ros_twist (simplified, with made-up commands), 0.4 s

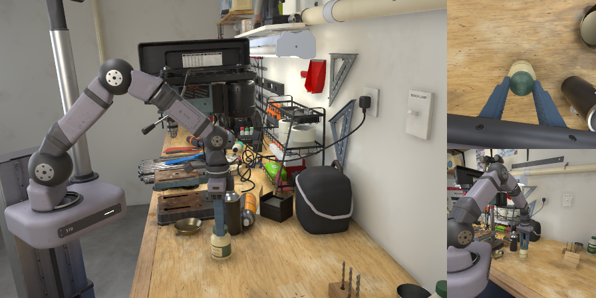R 367 319 995, 0 0 -100, -56 83 -1, 44. Camera 981 -394 1497, -61 74 -27, 78 62 -5

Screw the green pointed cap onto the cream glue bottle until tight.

twist: {linear: {x: -0.001, y: -0.002, z: -0.001}, angular: {x: 0.01, y: -0.01, z: -2.10}}
gripper: {position: 0.034}
